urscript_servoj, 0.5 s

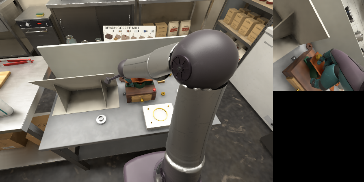R joints -3 19 17 109 -60 26 49, 551 93 931, 7 -29 -95, 98 20 1, 31, tips 15 14 124, 16 75 125, 7 44 74, -10 40 66, -21 39 59. Torso joints 601. Base. Head -9 50. Camera 16 142 1482, 64 -10 -77, -15 -99 0
servoj([-0.0507, 0.3352, 0.2974, 1.9103, -1.0498, 0.4620, 0.8588])
rq_move(174)
set_thumb([0.015, 0.014, 0.124])
set_index([0.016, 0.075, 0.125])
set_middle([0.007, 0.044, 0.074])
set_ring([-0.010, 0.040, 0.066])
set_little([-0.021, 0.039, 0.059])
set_torso([0.601])
set_base([0.000, 0.000, 0.0000])
set_head([-0.1555, 0.8725])

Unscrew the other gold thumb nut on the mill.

servoj([-0.0630, 0.4449, 0.3049, 1.7525, -1.0126, 0.5131, 0.7942])
rq_move(166)
set_index([0.014, 0.080, 0.125])
